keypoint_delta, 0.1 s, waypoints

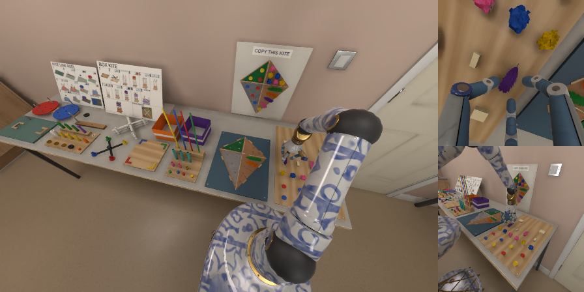R 394 724 464, 0 100 0, -97 0 26, 46, tips 0 -31 146, 27 15 147, -27 16 147. Base. Camera 1520, 0 80 60, 100 0 0

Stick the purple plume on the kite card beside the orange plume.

R501516500502501499494500502t500500501i501501501m499500500 B500501500
